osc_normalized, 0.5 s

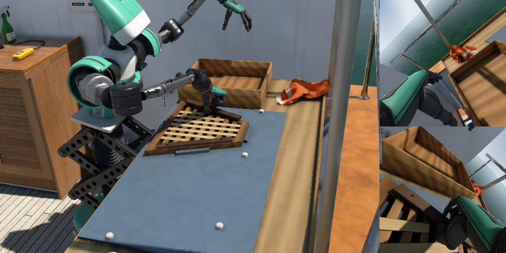R 473 13 892, 4 1 -100, 34 94 2, 10, tips 17 29 107, 18 64 108, 7 45 64, -10 42 57, -22 41 52. L 462 473 1101, 0 0 -100, -100 0 0, 96, tips 15 12 123, 21 -106 124, 4 -106 125, -12 -107 122, -28 -104 102. Base. Camera 923 -1483 1677, -31 82 -48, 95 32 -6

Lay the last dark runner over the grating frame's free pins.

[0.000, -0.004, -0.013, 0.011, 0.018, -0.004, 1.00, 0.000, 0.000, 0.000, 0.000, 0.000, 0.000, 0.000, 0.000, 0.000, 0.000, 0.000, 0.000, 0.000, 0.000, 0.000, 0.000, 0.000, 0.000, 0.000, 0.000, 0.000, -1.00, 0.000, 0.000, 0.000, 0.000, 0.000, 0.000, 0.000, 0.000, 0.000, 0.000, 0.000, 0.000, 0.000, 0.000, 0.000, 0.000, 0.000, 0.000]
